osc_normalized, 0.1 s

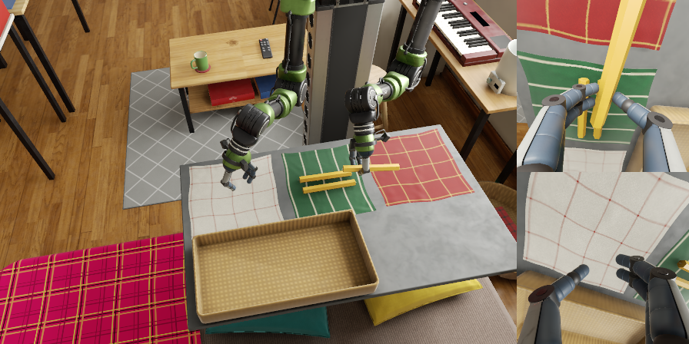R 438 -475 110, 0 1 -100, -49 87 1, 38, tips 0 -28 145, 12 26 147, -12 27 147. L 434 -87 92, 0 1 -100, 100 2 1, 20, tips 0 22 145, 12 -13 146, -12 -17 146. Base. Camera 1224 -481 1115, -63 5 -78, 15 99 -5

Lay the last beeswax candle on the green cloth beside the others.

[0.000, 0.000, 0.000, 0.000, 0.000, 0.000, 0.40, 0.000, 0.000, 0.000, 0.000, 0.000, 0.000, 0.000, 0.000, 0.000, -0.088, -0.135, -0.004, 0.004, 0.005, -0.013, 0.92, 0.000, 0.000, 0.000, 0.000, 0.000, 0.000, 0.000, 0.000, 0.000, 0.000, 0.000, 0.000]
